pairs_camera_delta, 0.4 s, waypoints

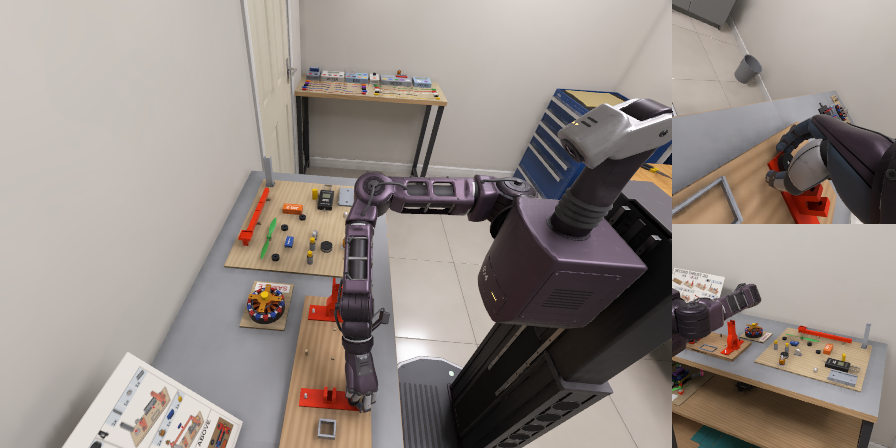R 49 366 677, -20 77 61, 31 64 -70, 29, tips 14 21 104, 20 60 105, 6 64 106, -8 33 55, -18 32 50. Base. Camera 1614, 4 -75 -66

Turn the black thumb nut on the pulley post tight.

position x=-22 y=+16 z=-17 rotation rx=+0.1 ry=+0.1 rz=+0.1 grip=-2 thumb thumb_x=-1 thumb_y=-1 thumb_z=+0 index index_x=-1 index_y=-1 index_z=+0 middle middle_x=-1 middle_y=-7 middle_z=-2 ring ring_x=+0 ring_y=+0 ring_z=+0 little little_x=+0 little_y=+0 little_z=+0 | base forward=+0 left=+0 turn_left=+0.0
